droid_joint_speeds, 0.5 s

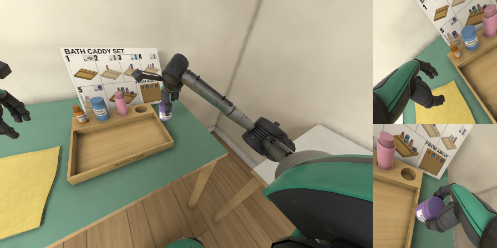R joints 66 44 -41 109 37 -99 56, 583 -224 115, -1 0 -100, 95 -32 -1, 51, tips 15 12 124, 24 78 125, 6 77 125, -10 42 56, -22 42 51. L joints 123 55 -103 106 72 -67 56, 592 194 159, 1 0 -100, -100 0 -1, 52, tips 15 -13 125, 24 -80 126, 7 -80 126, -10 -40 66, -21 -40 59. Torso joints 175. Base. Head -31 31. Camera 171 -46 425, 61 -44 -66, -50 -86 11

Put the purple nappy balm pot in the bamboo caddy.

[0.36, -0.56, -0.17, -1.01, -0.01, 0.48, -0.63, 0.63, 0.000, 0.000, 0.000, 0.000, 0.000, 0.000, 0.000, 0.000, 0.000, 0.000, 0.000, 0.000, 0.000, 0.000, 0.000, 0.00, 0.00, 0.00, 0.00, 0.00, 0.00, 0.00, 0.46, 0.000, 0.000, 0.000, 0.000, 0.000, 0.000, 0.000, 0.000, 0.000, 0.000, 0.000, 0.000, 0.000, 0.000, 0.000, 0.000, 0.000, 0.000, 0.000, 0.00, 0.00]
